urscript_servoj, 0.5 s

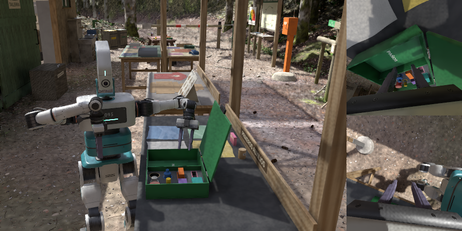R joints 106 28 -80 103 -71 104 -12, 397 -89 197, 0 0 -100, -100 0 0, 51. L joints 102 119 -88 132 -74 73 -21, 326 397 122, 45 -31 -84, 56 83 0, 49. Torso joints 272. Base. Camera 1885 -218 903, -89 31 -33, 33 94 1
servoj([1.8580, 0.4868, -1.3973, 1.7946, -1.2458, 1.8112, -0.2033]) # right
rq_move(153) # right
servoj([1.7881, 2.0723, -1.5406, 2.2958, -1.2964, 1.2669, -0.3648]) # left
rq_move(157) # left
set_torso([0.272])
set_base([0.000, 0.000, 0.0000])

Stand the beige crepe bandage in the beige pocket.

servoj([1.8557, 0.4879, -1.3988, 1.7970, -1.2483, 1.8090, -0.2027]) # right
servoj([1.7972, 2.3101, -1.4542, 2.2235, -1.1804, 1.5472, -0.7045]) # left
set_torso([0.273])
set_base([0.000, 0.000, 0.0002])
